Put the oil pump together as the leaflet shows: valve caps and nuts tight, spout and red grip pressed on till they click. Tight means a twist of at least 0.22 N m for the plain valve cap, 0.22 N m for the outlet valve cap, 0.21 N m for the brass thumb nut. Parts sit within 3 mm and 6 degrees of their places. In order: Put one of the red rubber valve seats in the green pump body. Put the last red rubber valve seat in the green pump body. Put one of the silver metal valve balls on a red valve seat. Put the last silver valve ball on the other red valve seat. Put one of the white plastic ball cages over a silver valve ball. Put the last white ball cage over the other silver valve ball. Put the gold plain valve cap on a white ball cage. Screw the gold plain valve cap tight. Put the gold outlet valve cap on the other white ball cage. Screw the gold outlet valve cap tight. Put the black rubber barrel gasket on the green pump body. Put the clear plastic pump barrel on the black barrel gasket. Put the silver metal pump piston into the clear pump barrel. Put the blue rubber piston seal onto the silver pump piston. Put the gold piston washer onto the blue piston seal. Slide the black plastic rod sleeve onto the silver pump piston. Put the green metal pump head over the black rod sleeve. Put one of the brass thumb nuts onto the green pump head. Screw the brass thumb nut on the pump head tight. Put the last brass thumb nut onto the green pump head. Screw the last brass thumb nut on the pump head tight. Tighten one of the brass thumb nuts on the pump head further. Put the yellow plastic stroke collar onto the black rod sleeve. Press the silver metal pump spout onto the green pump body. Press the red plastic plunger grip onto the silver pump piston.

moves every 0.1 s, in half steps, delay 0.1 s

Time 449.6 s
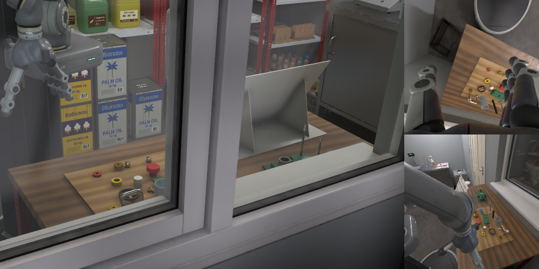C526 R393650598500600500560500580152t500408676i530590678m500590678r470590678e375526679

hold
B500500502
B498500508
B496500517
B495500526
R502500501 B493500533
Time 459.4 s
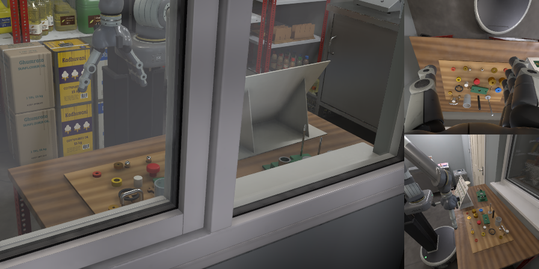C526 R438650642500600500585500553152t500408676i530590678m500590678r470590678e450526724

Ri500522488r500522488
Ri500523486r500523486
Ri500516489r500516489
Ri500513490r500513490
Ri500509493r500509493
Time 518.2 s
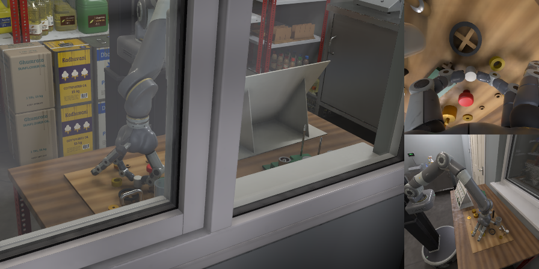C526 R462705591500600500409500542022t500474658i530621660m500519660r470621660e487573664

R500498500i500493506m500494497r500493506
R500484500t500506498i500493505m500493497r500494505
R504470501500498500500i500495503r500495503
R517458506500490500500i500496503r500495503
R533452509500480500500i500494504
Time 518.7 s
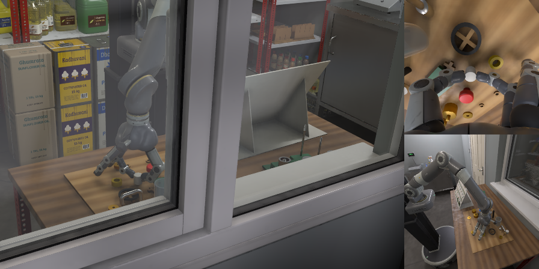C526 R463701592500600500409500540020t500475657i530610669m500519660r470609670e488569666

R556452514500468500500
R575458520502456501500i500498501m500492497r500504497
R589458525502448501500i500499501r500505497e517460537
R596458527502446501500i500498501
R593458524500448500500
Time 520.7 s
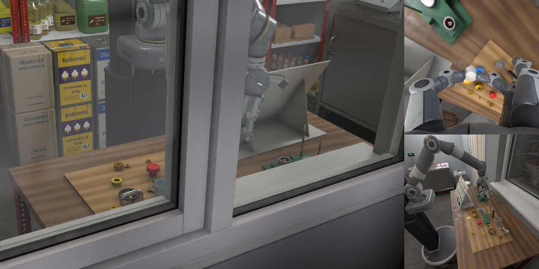C526 R544666615500600500466500406020t500475658i530596676m500519660r470608670e505550692

R603492527500442500500
R602492529500440500500
R599490526501442498500
R594492527501446498500
R591492525500448500500
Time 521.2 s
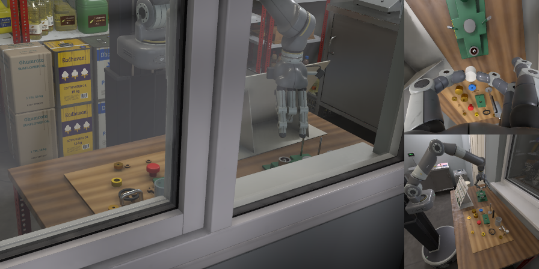C526 R572663622500600500521500402020t500475658i530596676m500519660r470608670e513556691

R591492525500448500500
R587492522500450500500
R580492520501454498500
R568494518499460497500
R558498517498466499500
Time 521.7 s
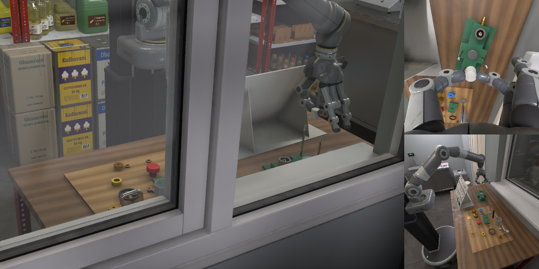C526 R595661629500600500564500423020t500475658i530596676m500519660r470608670e523566691

R552506515500472500500
R544518512500474500500
R533542509501480498500
R523564506501486498500
R520578502500490500500
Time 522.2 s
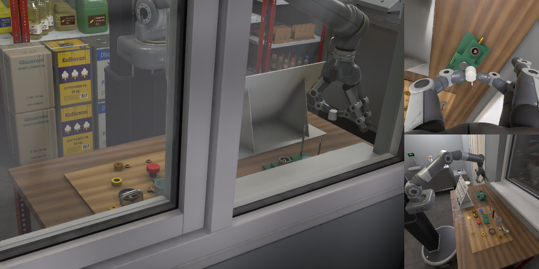C526 R607667633500600500581500441020t500475658i530596676m500519660r470608670e530577689

R520580504498490499500
R515574505499490497500
R510560503499494497500
R504546499
R502532501500498500500
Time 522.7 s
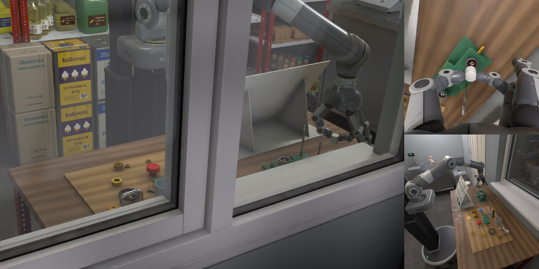C526 R611687634500600500585500447020t500475658i530595676m500519660r470608670e534587688

R502514501
R500504500
hold
hold
R500508500499500497500
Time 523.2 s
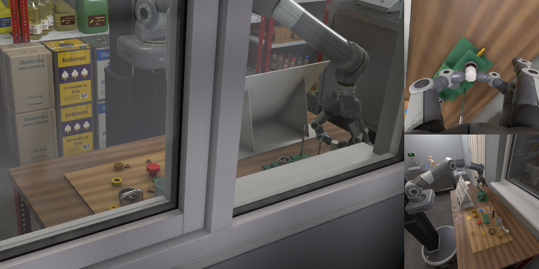C526 R611690634500600500585500448020t500475658i530595676m500519660r470608670e535588687

R500518500499500496500
R500518500499500496500
R500512500
R499504502
hold
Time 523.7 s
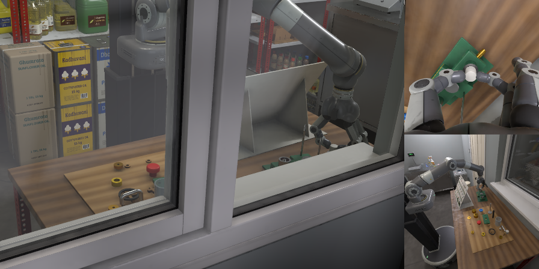C526 R611694634502600500585498448020t500475658i530595676m500519660r470608670e534588687

R501500498
hold
R499500497
R496500499
R497500501
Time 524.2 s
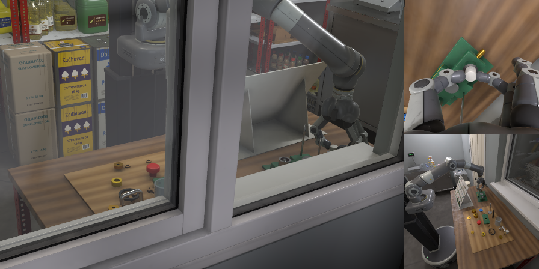C526 R611694634502600500585498448020t500475658i530595676m500519660r470608670e534588686

hold
R501504503
R499508502
R500508500
R501508498
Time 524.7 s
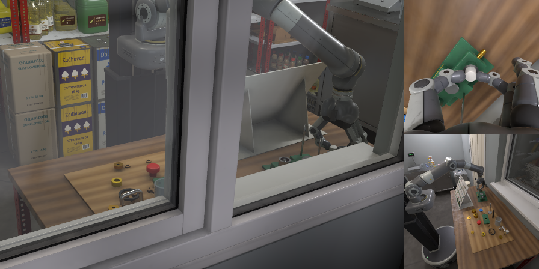C526 R611695634502600500585498448020t500475658i530595676m500519660r470608670e534588686

hold
hold
hold
hold
Rt500504498i500499500m500494497
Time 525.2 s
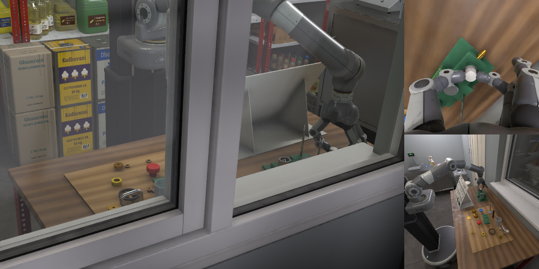C526 R611696634502600500585498448020t500475658i530595676m500519660r470608670e534589686

Rt500501499m500498499
Rt500499500i500501500m500501500
R500496500t500498500i500501500m500502500
R500480500t500496500m500503500
R500460500t500495500m500504499
R496446499t500493500i500514492m500508500r500508494
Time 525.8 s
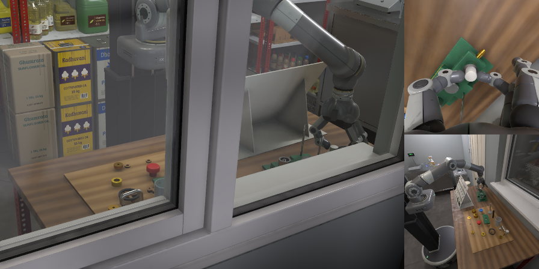C526 R611693634502600500585498448026t500473658i530596676m500522660r470608670e534588687

R492442498500502500500t500497500i500517490r500507495
R487434494502506501500i500517490m500504500r500513490
R482424490502508501500i500516489r500510492
R474418483500512500500i500513490r500509492
R463420477500516500500r500506495
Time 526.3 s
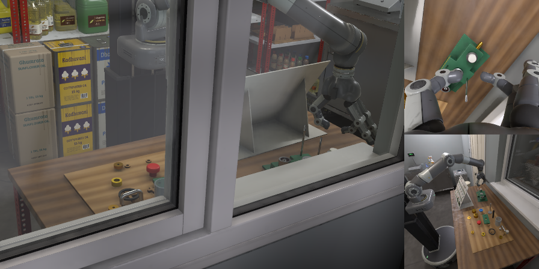C526 R607672631503600499582497443036t500469657i530620661m500528660r470620661e529576689

R443442469503524499500i500504496
R428468457505532497500i500504497
R416488449505538497500i500504496
R412496448503540499500i500504497
R413498450501540498500
